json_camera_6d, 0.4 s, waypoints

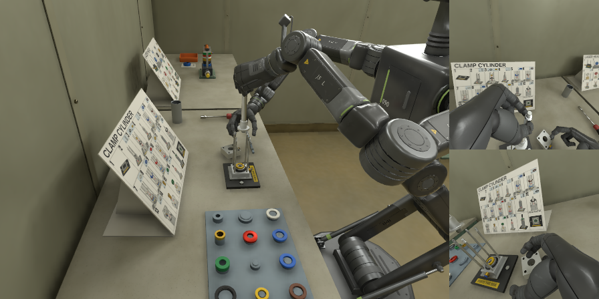R 74 -63 1111, 6 90 -44, -100 2 -8, 60, tips 15 9 124, 24 84 125, 6 84 125, -10 40 66, -22 39 59. L 58 -184 847, -6 28 96, 100 -5 8, 4, tips 15 -33 124, 16 -58 125, 6 -45 63, -10 -42 56, -22 -42 51. Base. Camera 614, 2 -85 -53
{"right": {"position": [0.074, -0.063, 1.111], "rotation": [0.065, -0.439, -0.896, -0.996, 0.023, -0.084], "gripper": 0.060, "thumb": [0.015, 0.009, 0.124], "index": [0.024, 0.084, 0.125], "middle": [0.006, 0.084, 0.125], "ring": [-0.010, 0.040, 0.066], "little": [-0.022, 0.039, 0.059]}, "left": {"position": [0.058, -0.184, 0.847], "rotation": [-0.066, -0.960, 0.272, 0.996, -0.047, 0.076], "gripper": 0.004, "thumb": [0.015, -0.033, 0.124], "index": [0.016, -0.058, 0.125], "middle": [0.006, -0.045, 0.063], "ring": [-0.010, -0.042, 0.056], "little": [-0.022, -0.042, 0.051]}, "base": [0.000, 0.000, 0.000]}

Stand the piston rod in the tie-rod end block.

{"right": {"position": [0.073, -0.063, 1.111], "rotation": [0.064, -0.439, -0.896, -0.996, 0.024, -0.083], "gripper": 0.060, "thumb": [0.015, 0.009, 0.124], "index": [0.024, 0.083, 0.125], "middle": [0.006, 0.083, 0.125], "ring": [-0.010, 0.041, 0.065], "little": [-0.021, 0.039, 0.059]}, "left": {"position": [0.056, -0.173, 0.854], "rotation": [-0.066, -0.961, 0.270, 0.996, -0.047, 0.076], "gripper": 0.000, "thumb": [0.018, -0.053, 0.117], "index": [0.020, -0.038, 0.117], "middle": [0.006, -0.045, 0.063], "ring": [-0.011, -0.042, 0.057], "little": [-0.021, -0.041, 0.051]}, "base": [0.000, 0.000, 0.000]}
